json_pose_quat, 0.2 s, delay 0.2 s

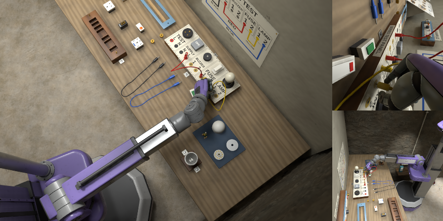R 785 233 63, 75 2 -66, -2 100 0, 4, tips 15 31 122, 16 64 122, 6 36 87, -8 31 78, -19 32 70. Base. Camera 478 -188 1391, 6 29 -96, 93 -37 -6
{"arm": {"position": [0.785, 0.233, 0.063], "rotation": [0.415, -0.011, 0.910, 0.005], "gripper": 0.004, "thumb": [0.015, 0.031, 0.122], "index": [0.016, 0.064, 0.122], "middle": [0.006, 0.036, 0.087], "ring": [-0.008, 0.031, 0.078], "little": [-0.019, 0.032, 0.070]}, "base": [0.000, 0.000, 0.000]}

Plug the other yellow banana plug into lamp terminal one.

{"arm": {"position": [0.785, 0.234, 0.064], "rotation": [0.418, -0.011, 0.908, 0.005], "gripper": 0.000, "thumb": [0.015, 0.036, 0.122], "index": [0.017, 0.059, 0.121], "middle": [0.006, 0.037, 0.087], "ring": [-0.008, 0.031, 0.077], "little": [-0.018, 0.033, 0.070]}}
